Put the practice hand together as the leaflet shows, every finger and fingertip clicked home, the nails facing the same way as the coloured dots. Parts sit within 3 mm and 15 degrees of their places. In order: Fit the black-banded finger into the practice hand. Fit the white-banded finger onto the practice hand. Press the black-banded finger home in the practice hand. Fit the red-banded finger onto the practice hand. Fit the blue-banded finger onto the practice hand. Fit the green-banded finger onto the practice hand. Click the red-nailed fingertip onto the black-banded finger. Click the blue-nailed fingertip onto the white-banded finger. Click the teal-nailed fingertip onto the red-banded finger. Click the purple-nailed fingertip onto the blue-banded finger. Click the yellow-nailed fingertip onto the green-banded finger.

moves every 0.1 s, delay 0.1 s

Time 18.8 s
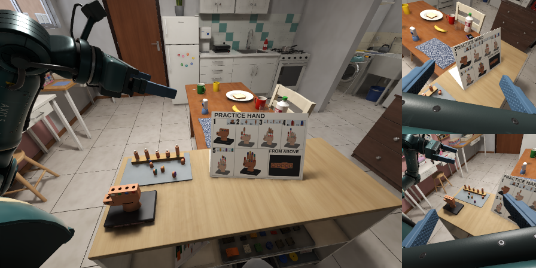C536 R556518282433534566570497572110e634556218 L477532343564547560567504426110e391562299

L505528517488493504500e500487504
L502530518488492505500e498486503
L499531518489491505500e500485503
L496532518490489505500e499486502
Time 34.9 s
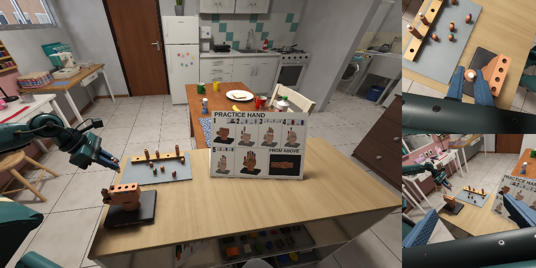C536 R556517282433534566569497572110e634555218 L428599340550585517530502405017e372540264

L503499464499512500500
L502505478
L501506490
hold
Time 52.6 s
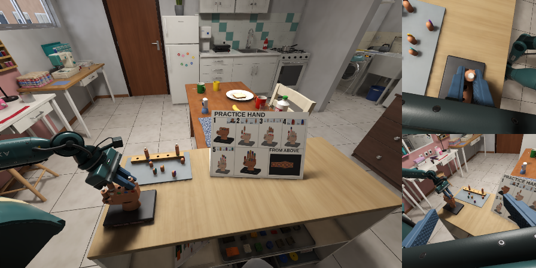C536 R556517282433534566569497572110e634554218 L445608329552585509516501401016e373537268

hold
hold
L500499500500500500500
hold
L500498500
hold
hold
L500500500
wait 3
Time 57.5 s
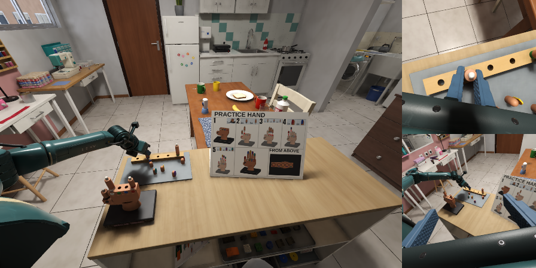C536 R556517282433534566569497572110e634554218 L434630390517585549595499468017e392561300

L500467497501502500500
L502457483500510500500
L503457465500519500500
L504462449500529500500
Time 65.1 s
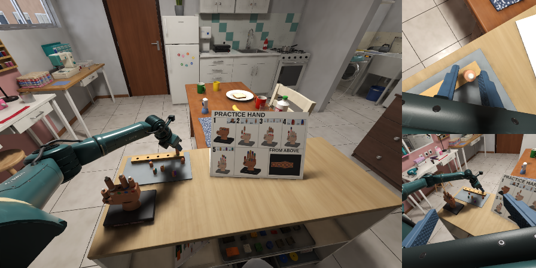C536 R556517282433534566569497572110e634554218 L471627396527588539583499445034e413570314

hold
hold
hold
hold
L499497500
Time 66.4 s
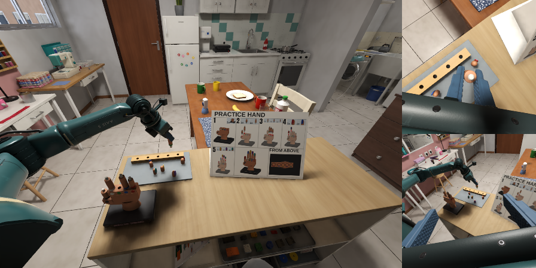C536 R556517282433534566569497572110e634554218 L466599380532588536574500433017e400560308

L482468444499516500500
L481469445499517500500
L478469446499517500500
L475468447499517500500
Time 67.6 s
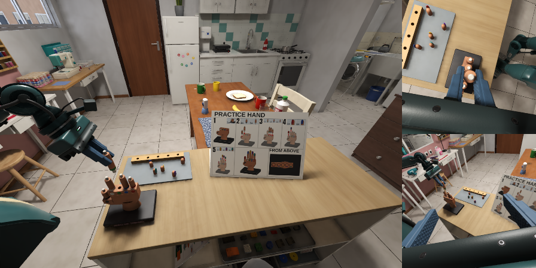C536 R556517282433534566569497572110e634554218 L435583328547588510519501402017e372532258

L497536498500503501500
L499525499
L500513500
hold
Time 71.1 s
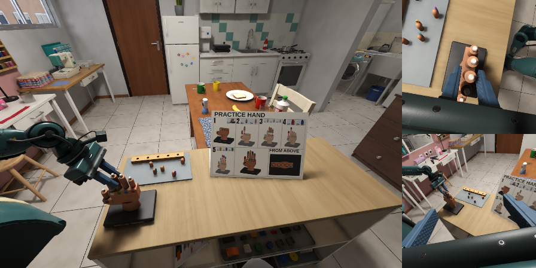C536 R556517282433534566569497572110e634554218 L434602327547588508516501401026e372533261

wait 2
R500498500 L500498500
R500491500e500491500 L500492500e500491501
R500482500e500482499 L500483500e500482501
R500476500e500476500 L500477500e500476501
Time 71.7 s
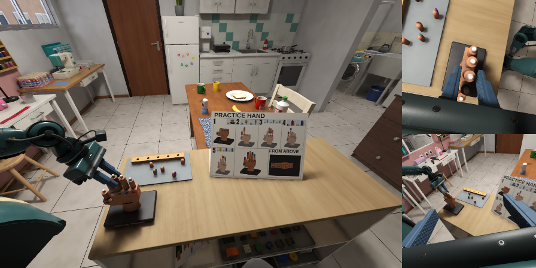C536 R556517282433534566570497572110e634555218 L434601327547588508516501401026e372534261

R500475500e500475501 L500475500e500476500
R500477500e500477500 L500477500e500477500
R500483500e500482498 L500482500e500480501
R500492500
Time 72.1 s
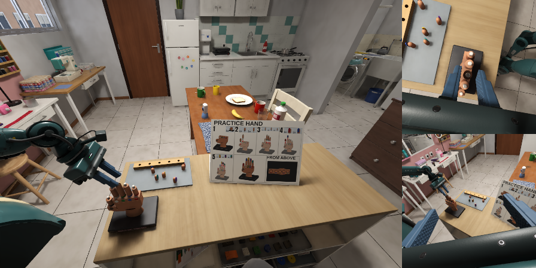C536 R556517282433534566569497572110e634555218 L434601327547588508516501401026e372534261

L500498500
hold
R500499500
hold
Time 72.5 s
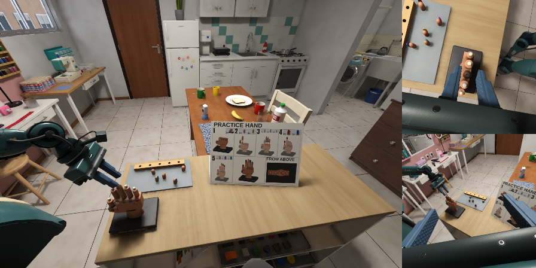C536 R556517282433534566570497572110e634554218 L434602327547588508516501401026e372533261

L501500501500499500511
L508504510500494500500
L518510522500488500500
L528516535500478499500
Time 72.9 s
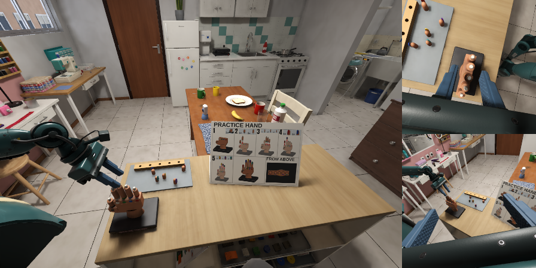C536 R556517282433534566570497572110e634554218 L436603330546588511521501402037e372533263

L533520543500469499500
L533521544500464499500
L531520541501462499500
L529518539502461500500
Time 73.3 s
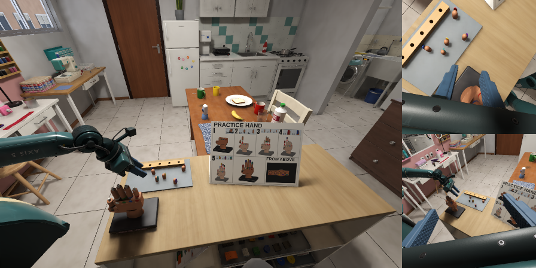C536 R556517282433534566570497572110e634554218 L449611347539588529561499420037e376543278

L527518538502461500500
L526518538502460500500e533532543
L525519537502460500500
L525519537502459500500
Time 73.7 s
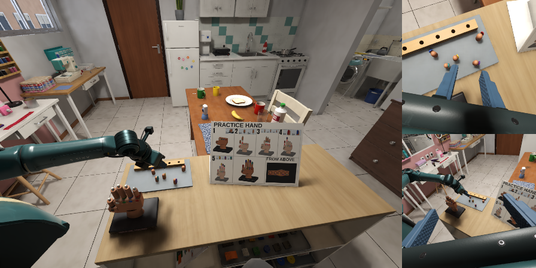C536 R556517282433534566570497572110e634554218 L460619362518587546593499464037e386556295

L525523537501459500500
L525526537501461500500
L526530535502463501500
L522532529502469501500
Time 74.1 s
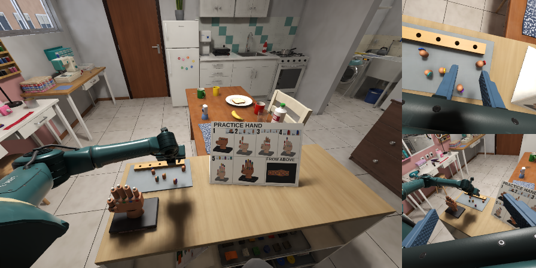C536 R556517282433534566570497572110e634554218 L471629378492587549598498520037e409571311

L518533522501476501500
L510529513500485501500
L504523506500492501500
L500514502
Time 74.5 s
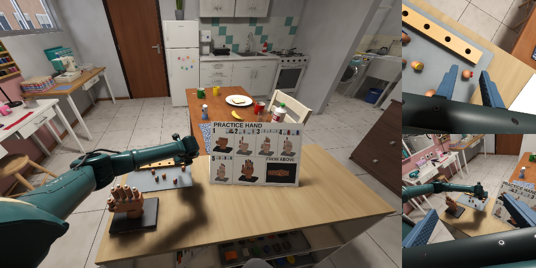C536 R556517282433534566570497572110e634554218 L477643386476586544587499549037e433580316

hold
hold
hold
L499508501500499500500
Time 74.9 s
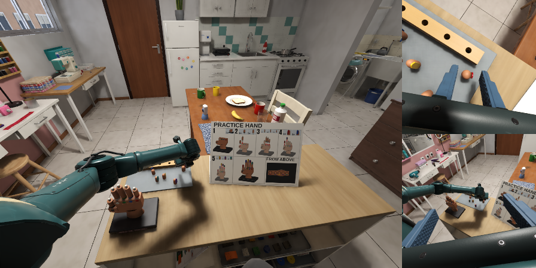C536 R556517282433534566570497572110e634554218 L477644386476586545587499549037e433581316

L499517501500498500500
L499521500500498500500
L500519500
L500515500
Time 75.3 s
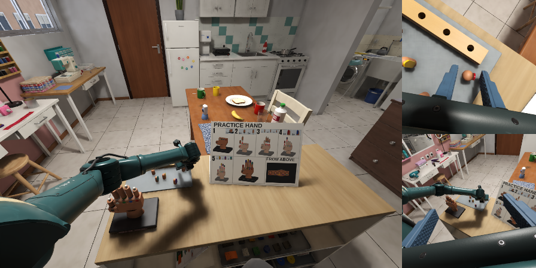C536 R556517282433534566569497572110e634554218 L477651386475586544586499551037e436583315

L500510500500500500463
L500505500
hold
hold
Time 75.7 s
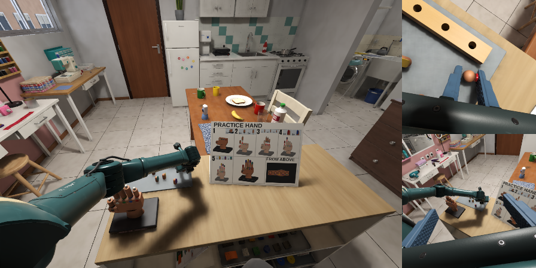C536 R556517282433534566569497572110e634554218 L477654386475586544586499552021e438584315

hold
hold
L499498499
L494486495500503500500
L488472489500507500500
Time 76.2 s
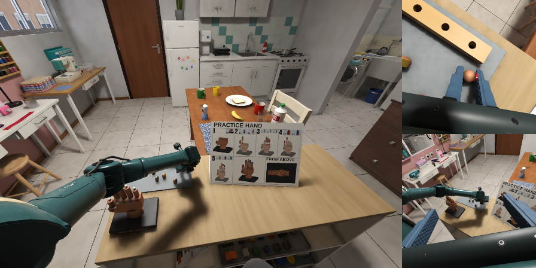C536 R556517282433534566569497572110e634554218 L477654386475586544586499551019e435583315

L478461480500514500500e445479495
L470458471500522500500
L465457466500529501500
L465458464499533501500
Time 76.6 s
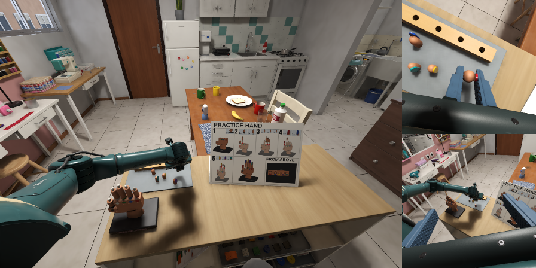C536 R556517282433534566569497572110e634555218 L469640378483586549594499534019e416577312

L465459463499537500500
L466460463499539500500
L467461463500539500500
L469463465500537500500
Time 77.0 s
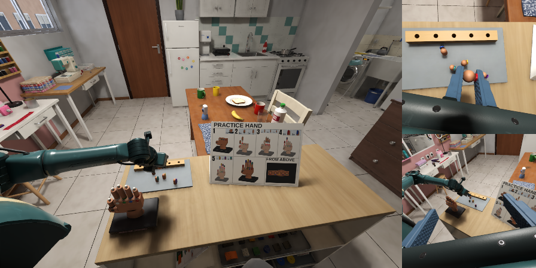C536 R556517282433534566569497572110e634555218 L454622363508585551599500483019e388559296

L471466467500535500500
L473468469500533500500
L473470470500532500500
L470473469500531499500e490472455
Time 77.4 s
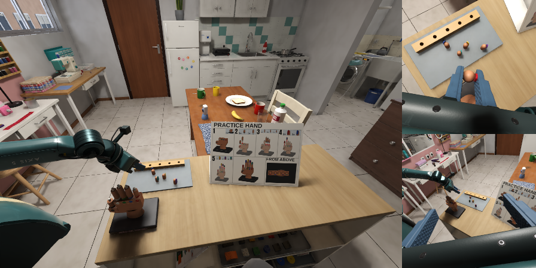C536 R556517282433534566569497572110e634555218 L442609349531586542579502438019e375541275

L467475467500530499500e493479455
L466489465500530499500e496489462
L466512463500530499500e498495472
L472533470500526499500e499502489
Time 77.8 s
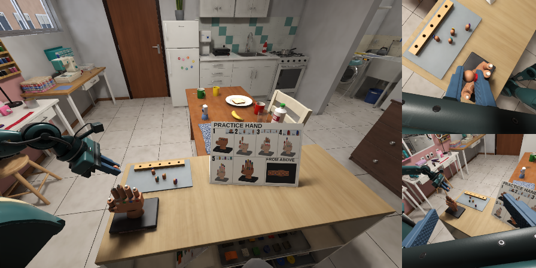C536 R556517282433534566569497572110e634555218 L430600335545586525546502411019e372532257

L482543482501520500500
L493541492500513501500
L498533497500506501500
L499520499
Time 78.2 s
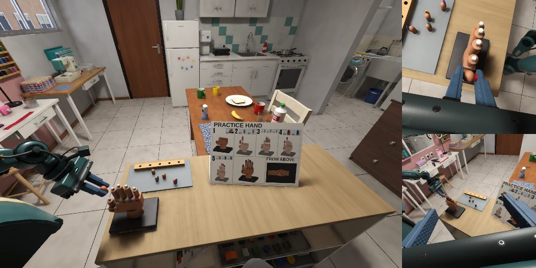C536 R556517282433534566569497572110e634554218 L422615326551585511518503402019e372533257

L499509499
L499502500500500500500
L500500500
hold
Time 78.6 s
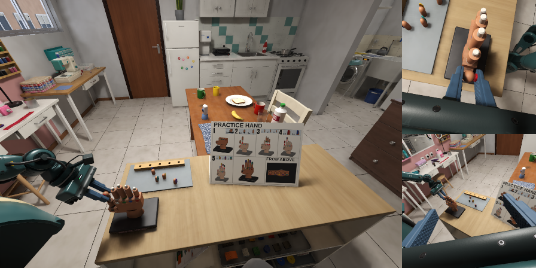C536 R556517282433534566570497572110e634554218 L421620326551585511516503401019e372534260

hold
L501500500
L501502500
L501504500
L500506500
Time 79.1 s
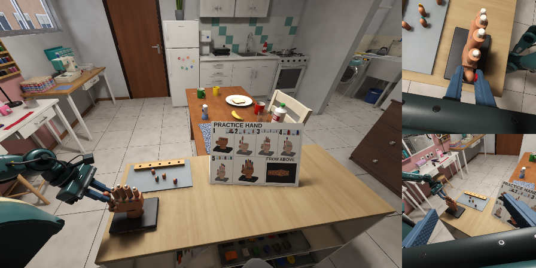C536 R556517282433534566569497572110e634554218 L422620326551585511516503401019e372535261

L500506500
L500506500
L499506500
L499508500
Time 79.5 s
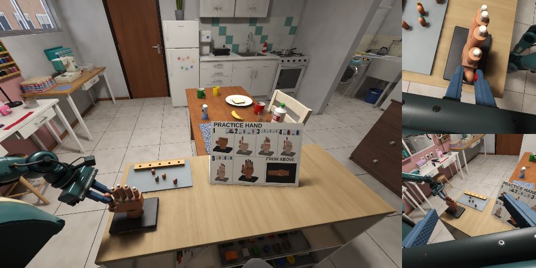C536 R556517282433534566569497572110e634554218 L422622326551585511516503401019e372535261

L499509500
L499510500
L499510500
L500501501500500500500
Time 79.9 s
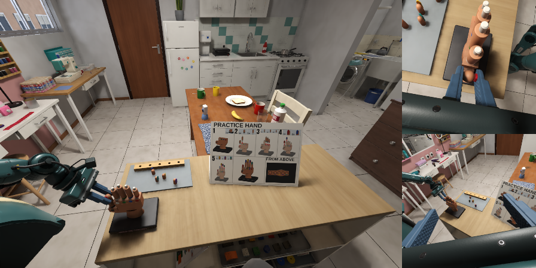C536 R556517282433534566569497572110e634554218 L422624326552585511516503401019e372536263

L499501500
hold
hold
hold
